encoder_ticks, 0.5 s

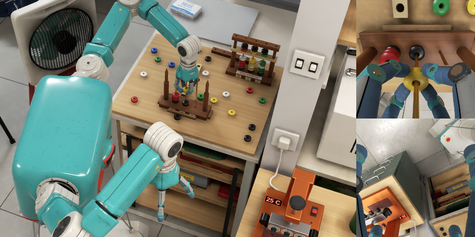R joints 147 78 -95 93 135 -115 -40, 349 -296 1197, 0 0 -100, 0 100 0, 126, tips 0 -73 123, 72 0 123, 0 72 123, -72 0 123. L joints 102 95 -98 121 -76 78 70, 386 387 875, -2 0 -100, 89 46 -1, 22, tips 0 18 123, 18 0 123, 0 -17 123, -18 0 123. Torso joints 314. Base. Camera 402 -1031 2349, -2 65 -76, 100 6 3
3717,2939,965,3104,3582,739,1594,126,0,-73,123,72,0,123,0,72,123,-72,0,123,3214,3129,934,3419,1185,2932,2839,22,0,18,123,18,0,123,0,-17,123,-18,0,123,314,0,0,2048

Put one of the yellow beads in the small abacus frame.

3717,2940,965,3104,3582,739,1594,126,0,-73,123,72,0,123,0,72,123,-72,0,123,3214,3130,935,3419,1186,2933,2839,31,0,23,123,23,0,123,0,-23,123,-23,0,123,314,0,0,2048
